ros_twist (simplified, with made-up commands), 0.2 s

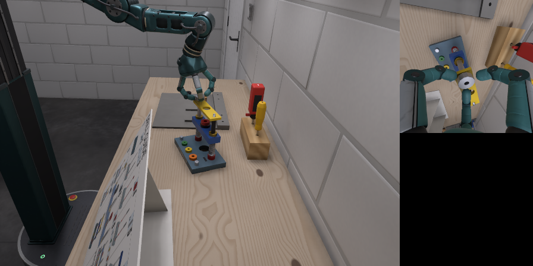R 633 -160 184, 27 -13 -95, 86 -41 30, 40, tips 0 -28 136, 25 14 136, -24 14 136. Base. Camera 580 -1007 547, 6 86 -51, 100 -4 4

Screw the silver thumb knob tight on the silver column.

twist: {linear: {x: 0.000, y: 0.000, z: 0.000}, angular: {x: 0.00, y: 0.00, z: 0.00}}
gripper: {position: 0.030}
thumb: {thumb_x: 0.000, thumb_y: 0.030, thumb_z: 0.000}
index: {index_x: -0.037, index_y: -0.021, index_z: 0.000}
middle: {middle_x: 0.021, middle_y: -0.009, middle_z: 0.000}
cmd_vel: {linear: {x: 0.000, y: 0.000}, angular: {z: 0.00}}
